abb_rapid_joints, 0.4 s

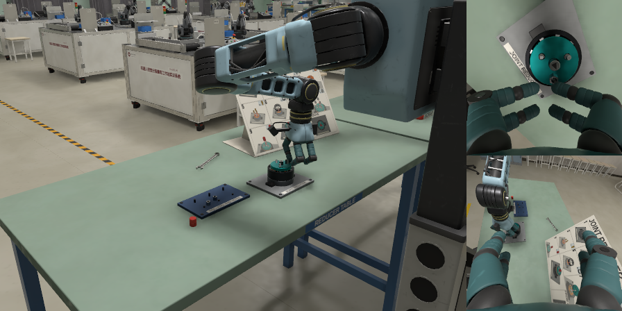R joints 0 65 18 126 -69 74 -141, 418 -219 345, 30 76 -57, 95 -22 21, 112, tips 19 -66 131, 19 66 131, -19 66 131, -19 -66 131. L joints 74 16 -107 110 68 -76 -112, 316 -8 55, 0 0 -100, 86 -51 0, 14, tips 19 16 110, 19 -14 109, -19 -14 109, -19 14 109. Torso joints 773. Base. Camera -345 885 525, 67 -64 -37, -70 -72 -1
T_ROB_R: MoveAbsJ [0.4,65.1,17.9,125.5,-68.7,73.7,-141.0], vmax, fine, tool0;
T_ROB_R: g_MoveTo 111.7;
T_ROB_R: Set_thumb [18.6,-65.9,131.1];
T_ROB_R: Set_index [18.6,65.7,131.2];
T_ROB_R: Set_middle [-18.6,65.7,131.2];
T_ROB_R: Set_ring [-18.6,-65.7,131.2];
T_ROB_L: MoveAbsJ [74.4,16.4,-106.7,109.6,68.0,-76.0,-112.4], vmax, fine, tool0;
T_ROB_L: g_MoveTo 13.9;
T_ROB_L: Set_thumb [18.6,16.5,110.0];
T_ROB_L: Set_index [18.6,-13.6,108.6];
T_ROB_L: Set_middle [-18.6,-13.8,108.8];
T_ROB_L: Set_ring [-18.6,14.1,108.9];
Set_torso [772.8];
Set_base [0.0,0.0,0.0];

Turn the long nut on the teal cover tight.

T_ROB_R: MoveAbsJ [0.7,65.2,17.4,125.3,-68.7,73.6,-141.0], vmax, fine, tool0;
T_ROB_L: MoveAbsJ [74.4,15.0,-105.5,104.3,69.8,-75.5,-116.5], vmax, fine, tool0;
T_ROB_L: g_MoveTo 12.4;
T_ROB_L: Set_thumb [18.6,13.5,108.0];
T_ROB_L: Set_index [18.6,-13.9,109.1];
T_ROB_L: Set_middle [-18.6,-13.4,108.2];
T_ROB_L: Set_ring [-18.6,14.3,109.1];
Set_base [-0.2,0.1,0.0];
